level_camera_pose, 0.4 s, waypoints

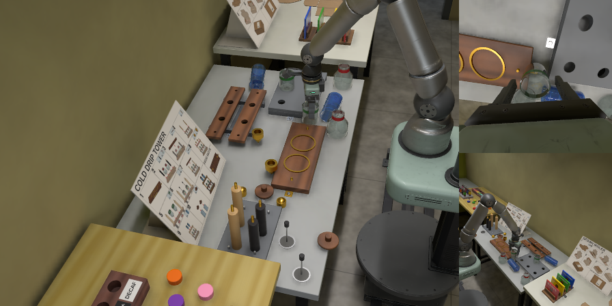R 199 1129 1460, 0 100 0, 5 0 100, 81. Camera 1217, -6 67 74, 100 8 0
R550782615500600500505500600081

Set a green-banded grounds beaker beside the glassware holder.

R550782615500600500505500600019
